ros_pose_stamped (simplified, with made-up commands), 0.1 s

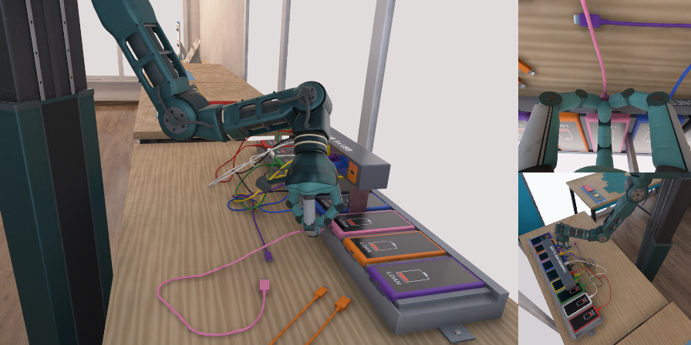R 549 -44 40, 17 7 -98, -2 100 6, 6, tips 0 -15 137, 14 8 137, 2 -1 130. Base. Camera 631 -717 412, -27 89 -36, 95 30 4
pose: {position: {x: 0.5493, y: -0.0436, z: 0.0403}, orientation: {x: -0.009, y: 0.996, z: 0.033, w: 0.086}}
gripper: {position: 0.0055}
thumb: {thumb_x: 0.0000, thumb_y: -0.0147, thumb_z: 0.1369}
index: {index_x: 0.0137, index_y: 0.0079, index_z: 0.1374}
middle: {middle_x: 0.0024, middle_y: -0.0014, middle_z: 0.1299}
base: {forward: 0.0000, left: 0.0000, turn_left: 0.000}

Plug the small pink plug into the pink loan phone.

pose: {position: {x: 0.5572, y: -0.0326, z: 0.0410}, orientation: {x: -0.013, y: 0.996, z: 0.028, w: 0.085}}
gripper: {position: 0.0000}
thumb: {thumb_x: 0.0000, thumb_y: -0.0066, thumb_z: 0.1317}
index: {index_x: 0.0027, index_y: 0.0019, index_z: 0.1294}
middle: {middle_x: 0.0025, middle_y: -0.0009, middle_z: 0.1302}
